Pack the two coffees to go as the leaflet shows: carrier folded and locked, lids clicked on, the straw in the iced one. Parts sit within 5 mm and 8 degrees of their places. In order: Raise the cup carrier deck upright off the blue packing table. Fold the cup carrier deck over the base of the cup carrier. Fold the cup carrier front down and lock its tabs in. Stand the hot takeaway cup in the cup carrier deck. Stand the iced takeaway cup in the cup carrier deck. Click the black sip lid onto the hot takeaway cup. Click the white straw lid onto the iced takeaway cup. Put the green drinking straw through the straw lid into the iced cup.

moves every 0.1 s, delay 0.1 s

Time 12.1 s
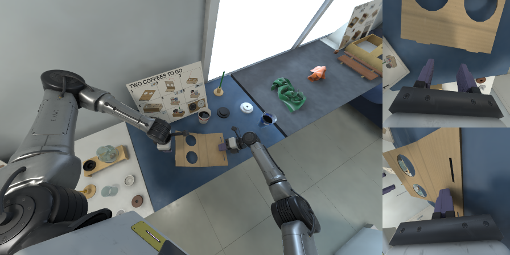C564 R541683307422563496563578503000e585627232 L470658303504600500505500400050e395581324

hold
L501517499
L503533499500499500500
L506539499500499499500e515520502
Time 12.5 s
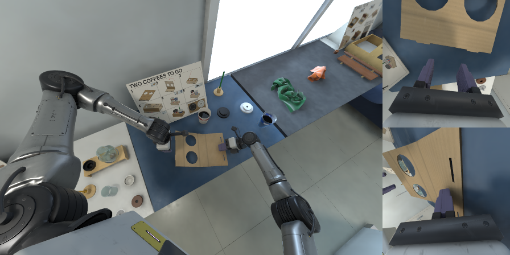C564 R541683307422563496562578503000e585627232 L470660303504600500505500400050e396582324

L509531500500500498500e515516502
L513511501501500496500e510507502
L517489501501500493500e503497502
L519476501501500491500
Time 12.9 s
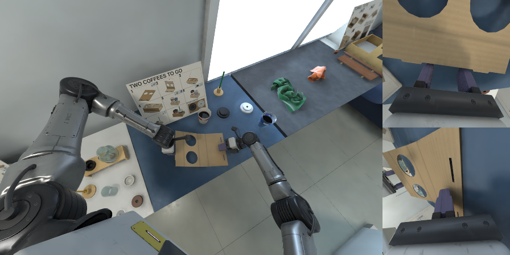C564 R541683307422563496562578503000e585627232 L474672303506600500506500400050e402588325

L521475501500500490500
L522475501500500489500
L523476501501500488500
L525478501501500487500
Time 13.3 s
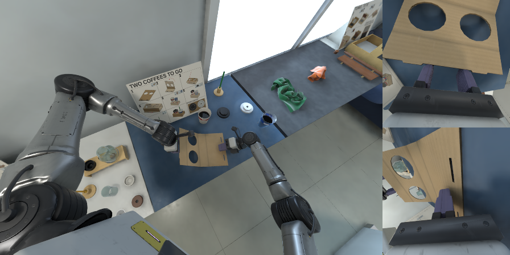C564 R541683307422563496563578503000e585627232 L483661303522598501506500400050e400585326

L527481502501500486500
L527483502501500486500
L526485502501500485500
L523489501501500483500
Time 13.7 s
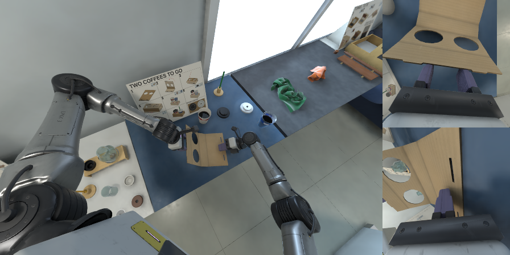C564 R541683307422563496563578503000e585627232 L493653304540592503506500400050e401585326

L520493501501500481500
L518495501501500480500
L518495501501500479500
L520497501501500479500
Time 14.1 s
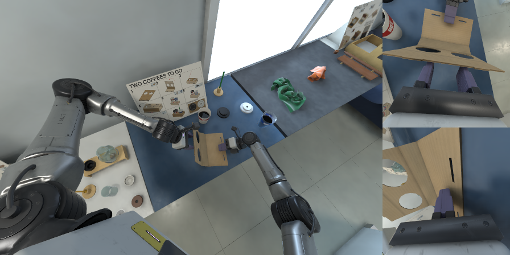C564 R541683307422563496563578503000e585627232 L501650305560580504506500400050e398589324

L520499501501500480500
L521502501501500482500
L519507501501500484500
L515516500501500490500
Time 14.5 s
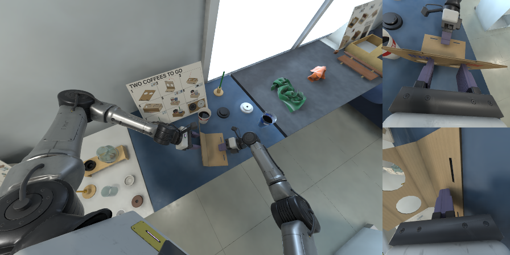C564 R541683307422563496563578503000e585627232 L509649305579561505506500400050e396598320

L509524499e507522493
L506523500e507515496
L504517500e506511497
L504511501e505508498
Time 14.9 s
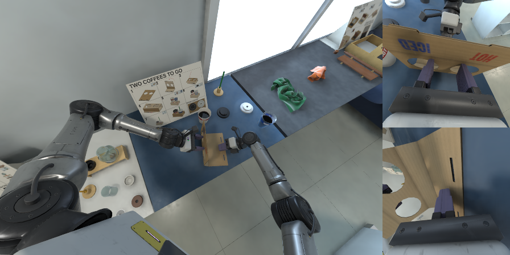C564 R541683307422563496562578504000e585627232 L514657305584553505506500400050e398608316

L505509500500500499500e506507499
L508506500
L509504499
L510502500
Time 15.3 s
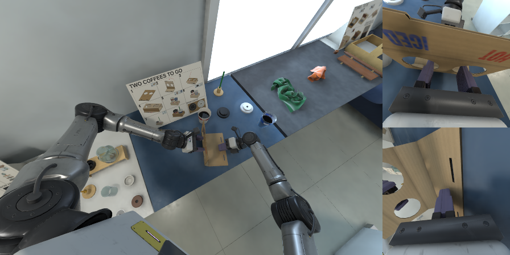C564 R541683307422563496563578503000e585627232 L516661306585553505506500400050e400610316

L510502500500500499500
L510502500
L510503500
L512503500500500498500
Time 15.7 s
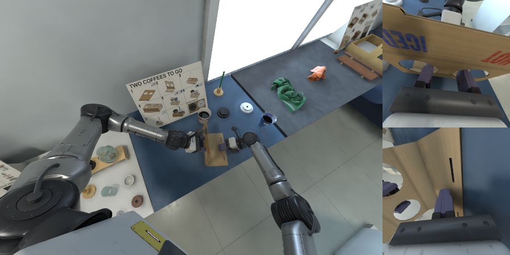C564 R541683307422563496563578503000e585627232 L520662306585552505506500400050e404612316

L512503500500500496500
L513502500500500495500
L512502500500500496500
L508501500501500497500
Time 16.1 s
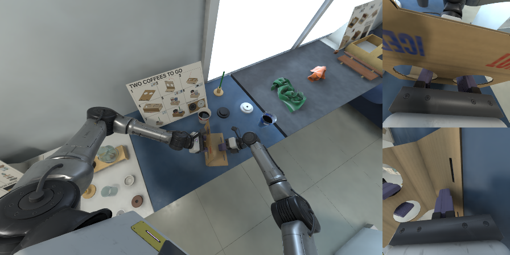C564 R541683307422563496563578503000e585627232 L526663306588547505506500400050e408618315

hold
hold
L499500499500500500484
hold
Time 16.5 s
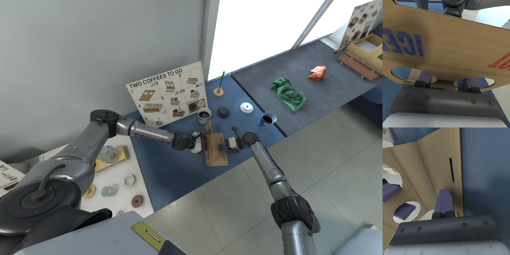C564 R541683307422563496563578503000e585627232 L527663306589545506506500400050e408619314

hold
hold
hold
hold
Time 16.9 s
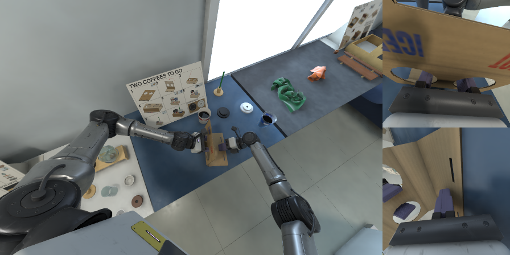C564 R541683307422563496562578503000e585627232 L527663306589545506506500400042e408619314

hold
hold
L503503499500500507490
L505507500499500513500
L505508500499500517500
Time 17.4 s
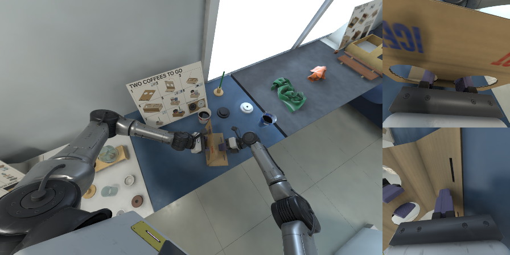C564 R541683307422563496563578504000e586627232 L528664306588548506507500400041e410618315

L504508500499501518500
L503508500499501518500
L503509500499501517500
L504510500499501512500e525484510
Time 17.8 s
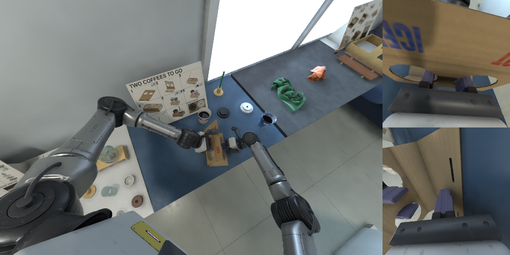C564 R541683307422563496562578504000e585627232 L530666306572569505507500400040e423606325

L506511500500501507500e520491506
L507512500500501504500e517498502
L508513500500500503500
L507515501500500503500
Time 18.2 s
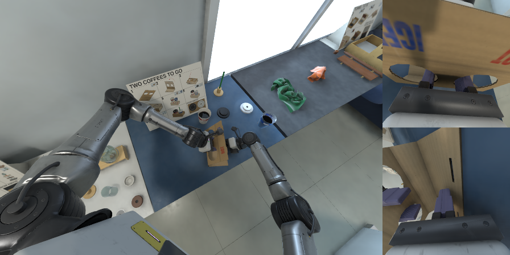C564 R541683307422563496562578503000e585627232 L532668306565576504506500400040e429602327

L507516501500500503500
L506517501500500503500
R501503498 L506516501501500502500
R511498500 L504516500501500501500
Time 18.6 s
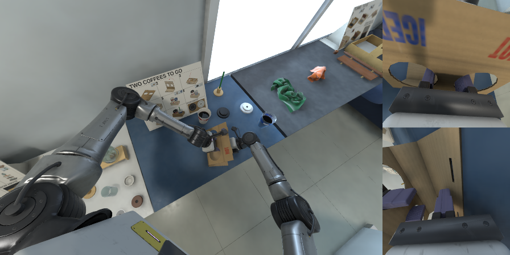C564 R541683307422563496562578503000e585627232 L535670307560580503506500400039e435601327

R525492501500499499500 L502516500501500501504
R544490502 L502516500500500503500
R550488502 L502516500500500505500
R545480501 L500515500500500506500
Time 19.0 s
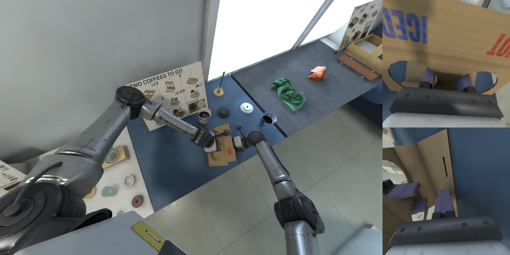C564 R553680308423563495563578504000e589623233 L537673307555584503506500400039e441600327

R534465502e521479499 L498515500500500507500
R519453501e525478494 L498514500500500507500
R505450499 L499514500500500507500
R486464498 L499514500500500507500
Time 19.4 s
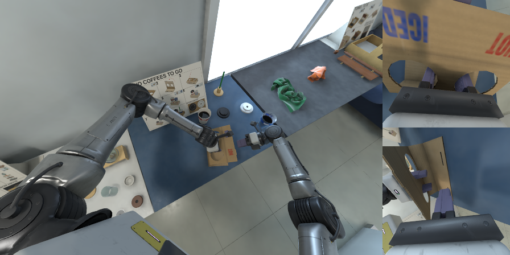C564 R565667309423563495563577504000e596617232 L537674307545589502506500400039e446598328

R473483497 L498514500500500507500
R469499497 L497513500500500505500
R474504497 L497511500501500503500
R484504499 L498509500501500501500
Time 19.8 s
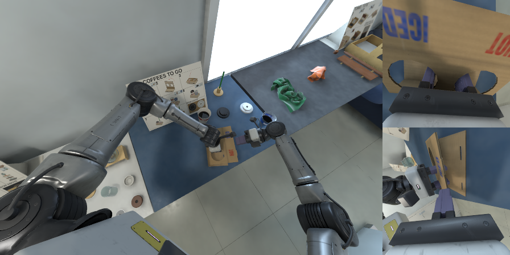C564 R558658308423563495563577504000e599616230 L538676307535594502506500400039e452596328

R493503499 L498507500
L498506500
R499501499
L499506500
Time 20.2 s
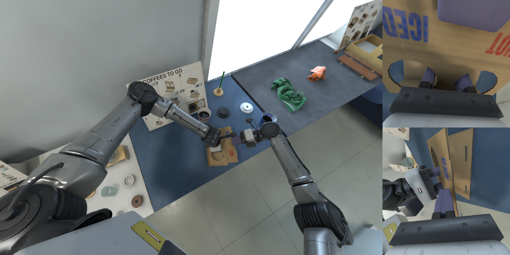C564 R554659308423563495563577504000e597617230 L537676307533594502506500400039e452596327

hold
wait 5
R503507498 L499503500501500499490e501499500
R507513498500500501500 L499501500500500500500
R507518499
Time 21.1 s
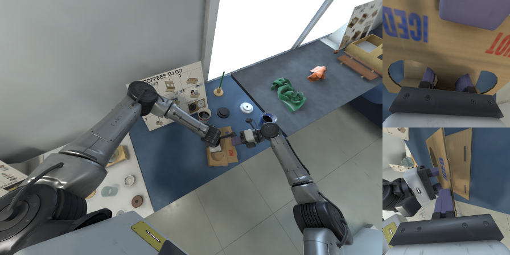C564 R555661308422563495563578504000e597618230 L537676307533595502506500400039e453595328

R505518500
R502519500 L500500500
R500519499
R496519499
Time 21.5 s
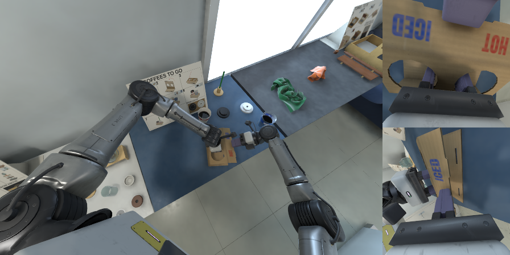C564 R556667308422562495562578504000e595620231 L537677307531595501506500400039e454594328

R493518499
R488515499
R486513499
R485510498 L500502500501500498500
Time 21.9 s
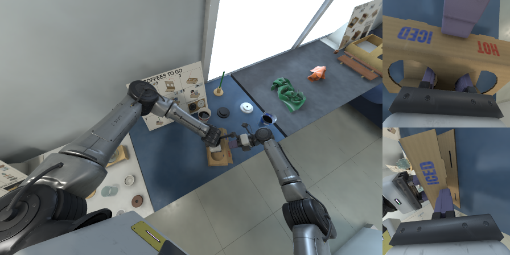C564 R553673308422562495562578504000e592622231 L537677307532595501506500400039e453595328

R486508498 L500505500
R490508499 L500507500501500503500
R495509499e497500503 L499510500500500509500
R498510499 L499511500500500512500
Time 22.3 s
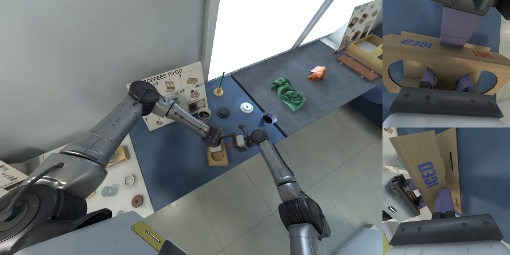C564 R549676307422562495562578504000e590624231 L537677307528596501506500400039e454594327

R499509499 L498511500500500512500
R497507499 L498509500500500508500
L498507500
R498501500 L499506500501500501500
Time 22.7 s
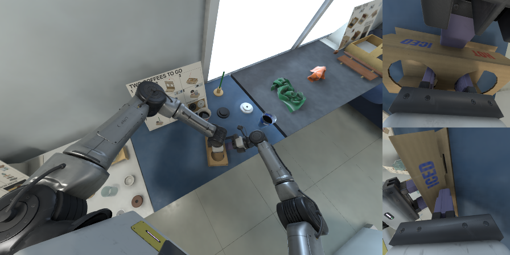C564 R549680307422563495563578504000e589625232 L536679307513599500506499400039e461594326

hold
R498500500 L500505500501500499500
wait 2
R496501499 L499506500501500501500
R495503499 L498507500501500503500
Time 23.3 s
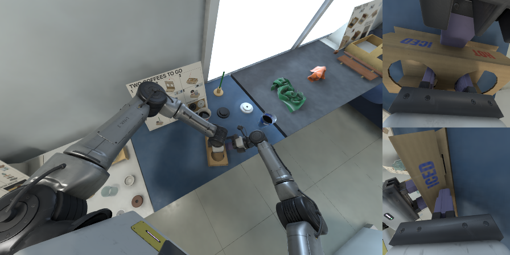C564 R549680307422563495563578504000e588625232 L536680307512599500506499400039e462594326

R495504499 L498507500501500504500
R496503500 L498507500501500503500
R496502500
L499505500501500500500
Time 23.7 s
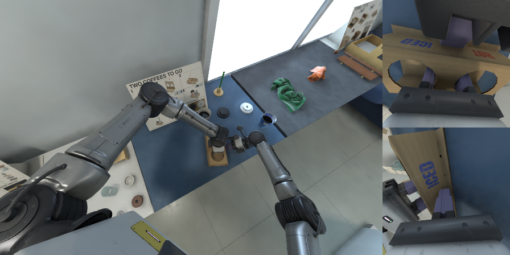C564 R549682307422563495563578504000e587625232 L536680307506600500506499400039e464594325

R496500499
hold
hold
hold
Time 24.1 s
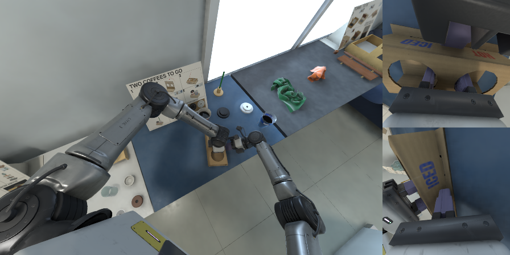C564 R548682307422563495563578504000e587625232 L535680307506600500506499400039e464594325

R499500500 L498506500501500500500
R500500500 L497507500501500502500
R502499500 L496508500500500503500
R505498500 L496509500500500504500
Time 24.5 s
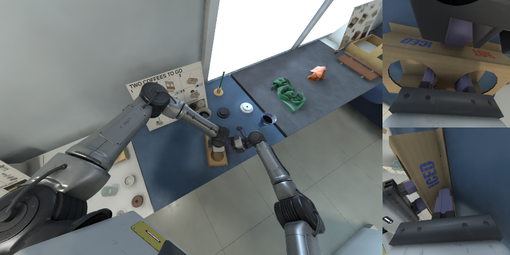C564 R549682307422563495563578504000e587625233 L535681307504600500506499400038e464594325

R512495500
R516492500
R517490501 L497504500500500502500
R514491501 L498500500500500501500
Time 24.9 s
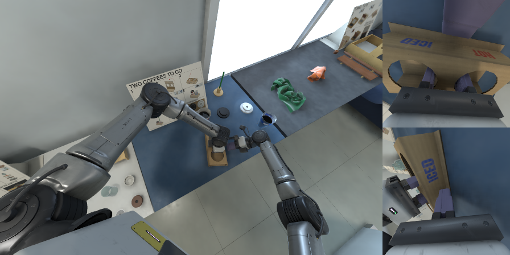C564 R555679308422563495562578504000e589623233 L535681307502600500506499400038e465594324

R508495500 L499496500500500500500
L500493500
R500500500 L501494500
L501497500
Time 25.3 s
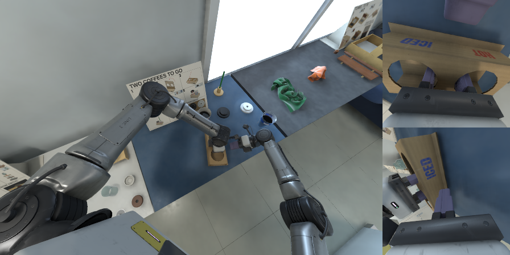C564 R557677308422563495562578504000e590622233 L535679307502600500506499400038e465593325

hold
L501500500500500499500
L500500500
hold
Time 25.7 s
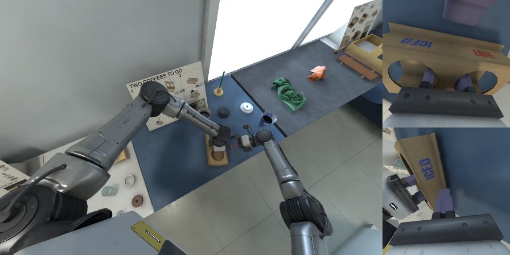C564 R557677308422563495562578504000e590622233 L535678307503600500506499400038e465593325

hold
hold
R512492493499503496500
R524483485498506491500 L502500502
R536475477496510485500 L512500509500499500500
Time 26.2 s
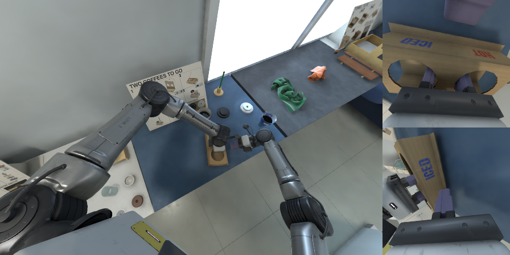C564 R559675306424565497565576502000e596621228 L535678307503600500506500400038e465593325

R539473474495513480540e544474462 L523499517500498500500e517500494
R536475474494515476540e541469466 L527499523500497500500e521500491
R529479476493516475540 L528499525501497500500
R523482478493517475540 L526501524500497500500
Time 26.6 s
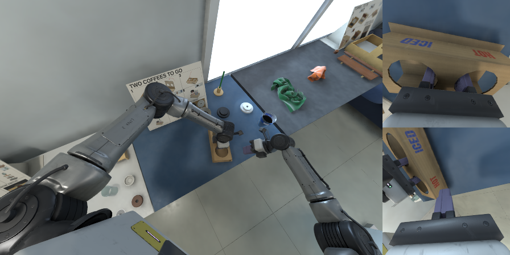C564 R574665296447585503583553483000e612610214 L544678314503600499509499400038e472593322

R521483479493517474540 L524502522500497500500
R521484479493517474540 L517505515
R520484480493517475540 L509508507501499500521
R516488483495514480540 L502508502
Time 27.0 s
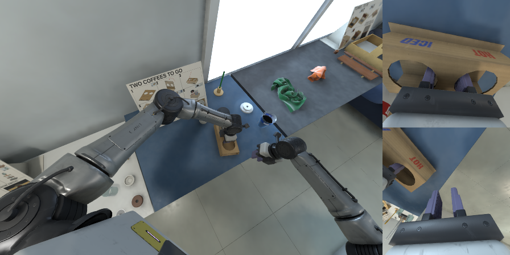C564 R583658287482598504589518458031e618601209 L552680322503600499512499401038e478597317

R511491488496509486540
R506495494498505493540
R502498498499502497540
hold
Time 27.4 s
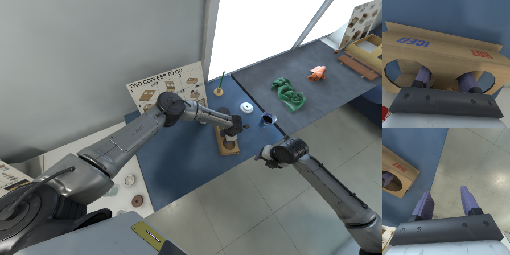C564 R587655283499600501585501448063e619598208 L552681322502600500512500401059e479597317

hold
hold
hold
hold
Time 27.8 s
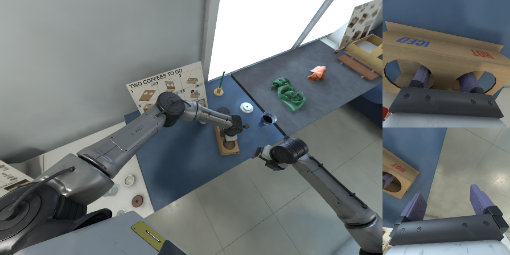C564 R587655283500600500585500447094e619598208 L552681322503600500512500401059e479597317

hold
hold
R500500501
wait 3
L500484500
L500469500
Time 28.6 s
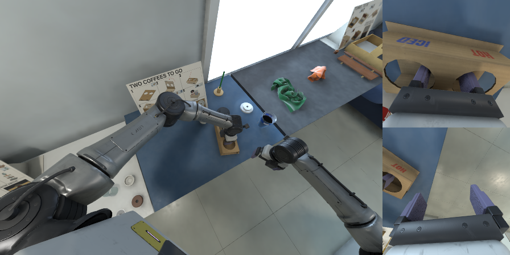C564 R587655283500600500585500447094e619599209 L552681322503600500512500401059e478596318

L498458501e492471514
L494460498500499500500e489471514
L482463491500498500500e480472517
L469469485499497501500e471477518
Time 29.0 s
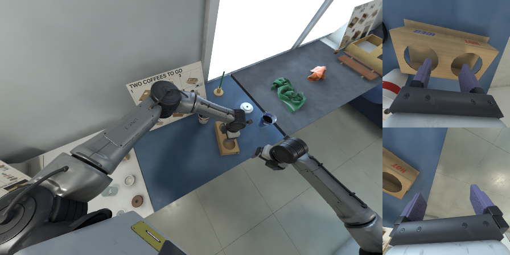C564 R587655283500600500585500447094e619599209 L551664321503600501513500401059e473585324

L457474480499496501500e462477519
L451477477499496501500
L448479475500495501500
L448478475499495502500
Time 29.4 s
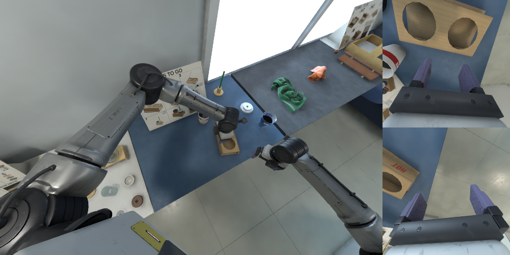C564 R587655283500600500585500447094e619598209 L533653313502600500518500402059e456575331

L448478475499495502500
L448478475499495501500e461483506
L449479476500495501500
L453480477500496501500
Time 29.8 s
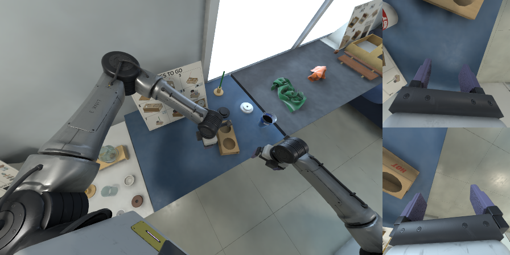C564 R587655283500600500585500447094e619598209 L512644303501600500525500403059e440569334

L464485482499497501500
L476490488499498501500
L488495494
hold
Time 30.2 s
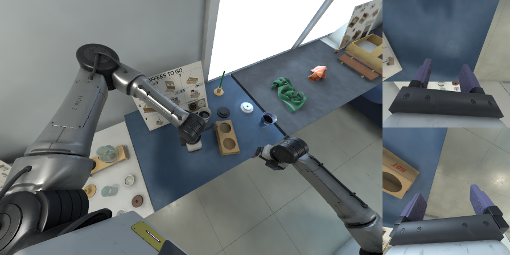C564 R587655283500600500585500447094e619598209 L500639297501600500529500404059e432567334

hold
hold
B501502503
B503505513
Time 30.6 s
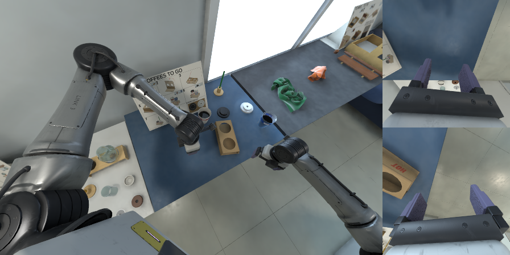C564 R587655283500600500585500447094e619598209 L499638296500600500529500404059e431566334

B507511528
B511517544
B515522557
B518524567
